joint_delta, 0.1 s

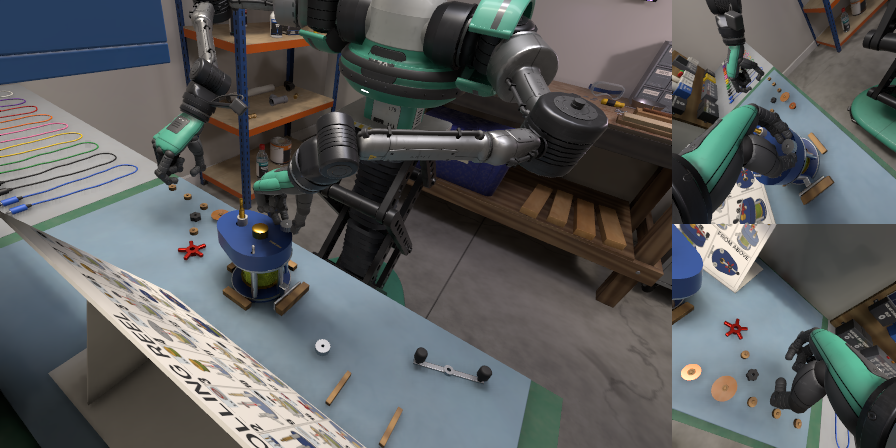R joints 92 67 -109 119 41 -54 72, 483 -234 113, 0 0 -100, 100 -1 0, 18, tips 17 24 106, 17 70 108, 7 43 74, -10 41 66, -21 39 59. L joints 78 37 -81 85 110 -67 -61, 482 55 154, -1 -1 -100, 19 98 -1, 22, tips 16 -28 125, 24 -65 125, 7 -66 126, -10 -42 57, -22 -41 52. Torso joints 293. Base. Camera 857 358 525, -70 -38 -60, -56 82 12

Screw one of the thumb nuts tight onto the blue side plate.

R502501501501502499498501t500500500m500500499r500500500l500500499 L524580450641370667829502t500500500i500499500m500499500r500500501l500500500 T499 B500500500
